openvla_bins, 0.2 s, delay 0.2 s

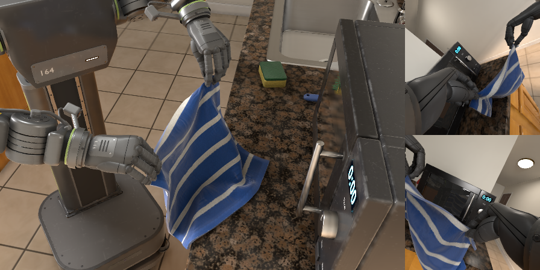R -83 52 662, 60 46 66, 79 -23 -56, 0, tips 13 34 105, 18 42 105, 3 39 106, -10 38 103, -23 40 91. L 11 -114 776, 9 85 51, -50 -41 77, 0, tips 13 -40 105, 19 -49 105, 3 -46 106, -11 -41 102, -23 -43 92. Camera 1545, 2 -74 -67

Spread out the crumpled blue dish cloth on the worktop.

130 117 109 106 133 132 2 128 128 128 128 128 128 128 128 128 128 128 128 128 128 128 117 120 126 127 131 129 0 128 128 128 128 128 128 128 128 128 128 128 128 128 128 128
